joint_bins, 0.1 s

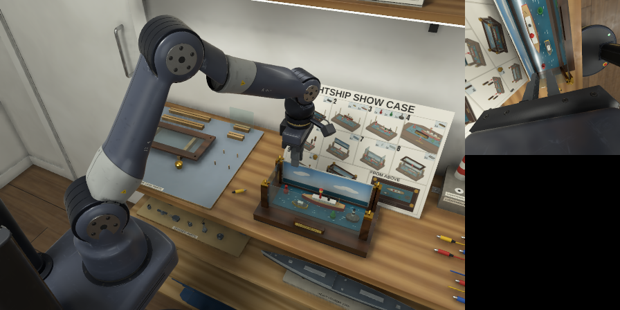R joints 33 42 74 0 64 55, 484 -281 175, 0 0 -100, -100 -3 0, 17. Torso joints 575. Base. Camera -258 -539 877, 64 40 -66, 48 -88 -6

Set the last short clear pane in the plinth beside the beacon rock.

117 132 124 128 128 139 40 128 128 128 128
